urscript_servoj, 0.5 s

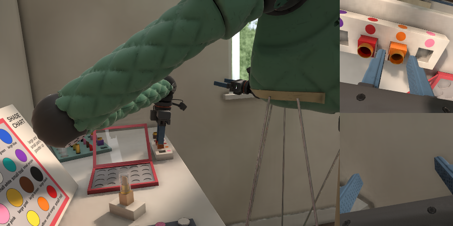R joints -25 88 -31 136 -72 -73 129, 510 -449 1004, 99 -2 17, -2 -100 1, 110. L joints 50 38 -81 126 48 -99 -52, 528 75 837, 10 10 -99, -72 70 -1, 33. Torso joints 766. Base. Camera -110 883 1155, 57 -79 -20, -82 -58 -5
servoj([-0.4287, 1.5385, -0.5406, 2.3751, -1.2574, -1.2811, 2.2469]) # right
rq_move(0) # right
servoj([0.8677, 0.6717, -1.4125, 2.1963, 0.8400, -1.7220, -0.8995]) # left
rq_move(178) # left
set_torso([0.766])
set_base([0.000, 0.000, 0.0000])

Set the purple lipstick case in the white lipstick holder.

servoj([0.9625, 0.6376, -1.2915, 2.2285, 1.0165, -1.8731, -0.7837]) # left
